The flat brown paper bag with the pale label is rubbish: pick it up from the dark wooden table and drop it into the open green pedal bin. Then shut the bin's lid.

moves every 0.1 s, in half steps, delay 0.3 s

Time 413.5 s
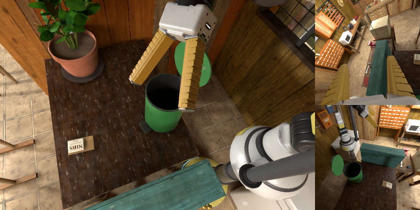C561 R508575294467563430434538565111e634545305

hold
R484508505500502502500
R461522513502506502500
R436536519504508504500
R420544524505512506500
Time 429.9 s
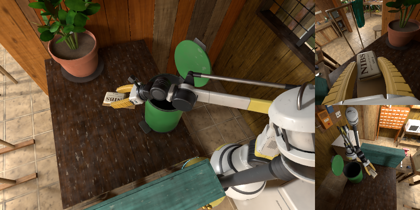C561 R474687361423561517523502597064e624622310

R597510546500510496500
R595514544500508496500
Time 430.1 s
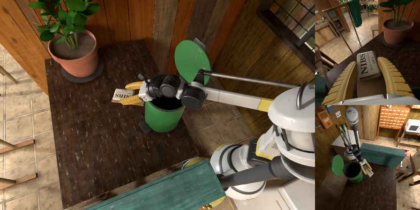C561 R485687366425563520527501596064e631621308

R595518544500508496500
R591522543500510496500
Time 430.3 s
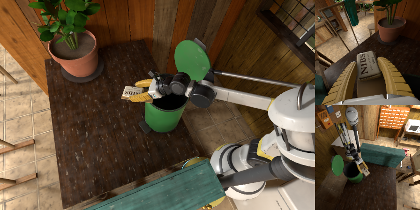C561 R493688370426563522529501596064e638620306

R585524541500510496500
R575522536498508496500
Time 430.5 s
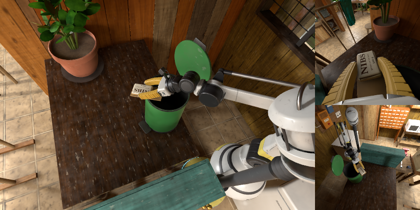C561 R503690374427564524532501595064e643619303

R562520531498506496500
R544516522500506496500
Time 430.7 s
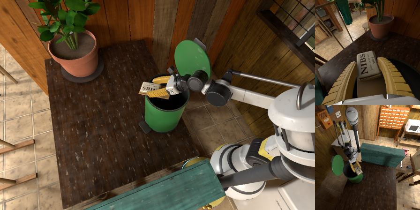C561 R513692379428565527535501594064e647619300

R523510512
hold
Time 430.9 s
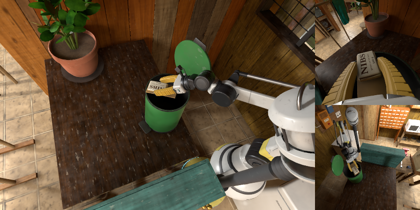C561 R523695383430566528538501593064e649619299

hold
hold
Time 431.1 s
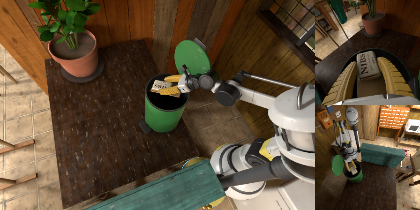C561 R526696385431566529539500592064e650619298

R500498500500500500534
hold
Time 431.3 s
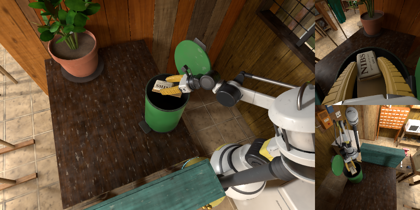C561 R526696385431566530540500592064e650619298

R500500500
hold
hold
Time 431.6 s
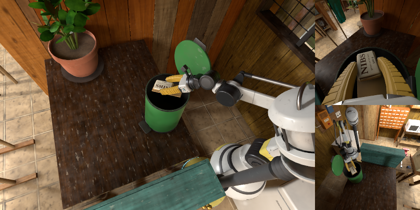C561 R526696385431566530540500592064e650619298

hold
R500496500500498500500
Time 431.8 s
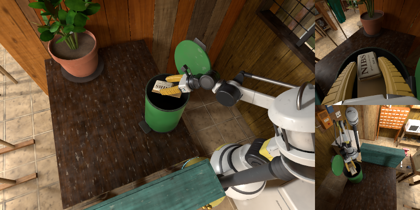C561 R526696385431566530540500592097e650619298

R496474500498494494500
R494448502497488488500
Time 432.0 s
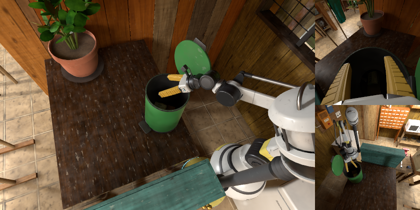C561 R526696385431566530540500592098e650619298

R490424503497480486500
R490410505497476484500
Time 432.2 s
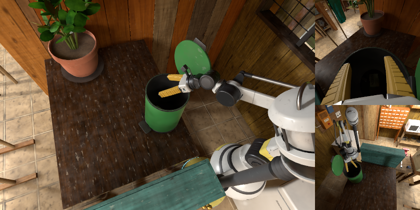C561 R526694385432568528538500593098e650619298

R494402505495474484500
R497402508495474486500
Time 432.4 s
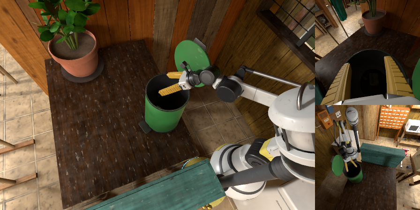C561 R525688385434571524533499594098e649619299

R507402513495472488500
R514404519495470492500
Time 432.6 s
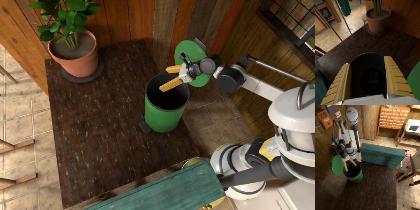C561 R524678385437576517524498597098e646619301

R526408526495470494500
R537414533494472496500
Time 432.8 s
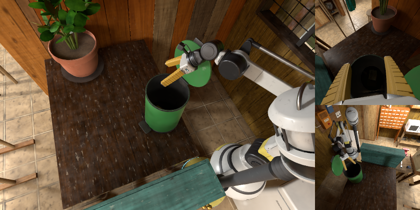C561 R525664387441580507511499599098e643619305

R549420538494472500500
R557428539494472502500
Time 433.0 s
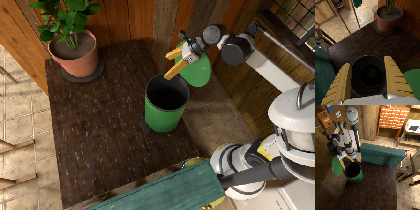C561 R526656388442582501503501600098e638620310

R565434539494472505500
R569438538493470507500
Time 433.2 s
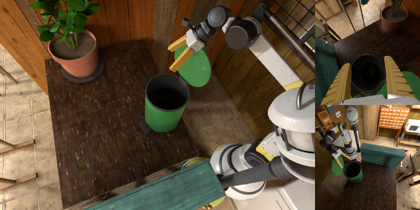C561 R532645393444583491490504599098e635621316

R573448534493468511500
R576458532493470515500
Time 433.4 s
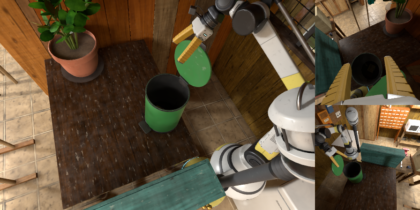C561 R538639396445582486482505598098e632623323

R576470530495470518500
R572482530494470520500
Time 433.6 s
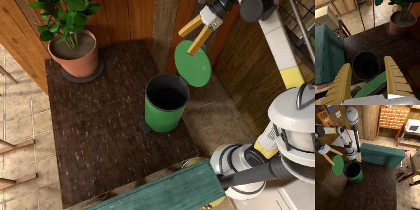C561 R545633400444580477471507595098e631625330

R560498531494474520500
R550508530497478518500
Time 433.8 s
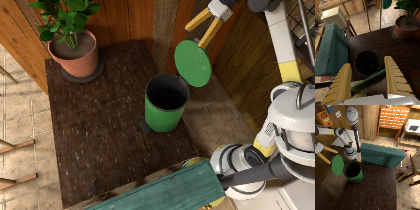C561 R556628404442575467457506590098e631627336

R540510523499482514500
R529510516499486510500
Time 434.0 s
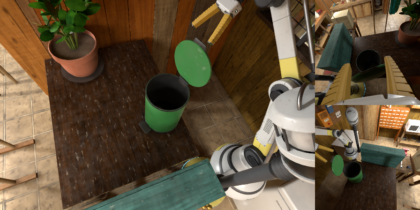C561 R563627407440569460448504585098e633629341

R515508509
R504504502500496500500
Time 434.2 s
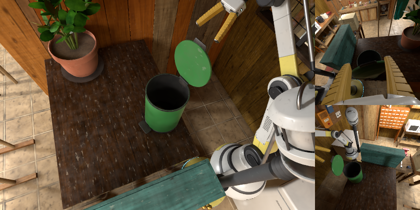C561 R566628409439566457443502582098e634631344

hold
hold
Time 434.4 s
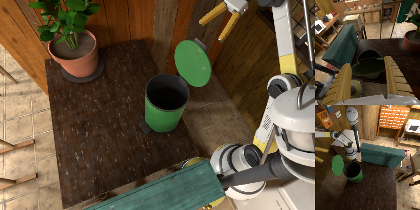C561 R569629411439564454439500580098e635631345

R479516484
R458534469500498500500
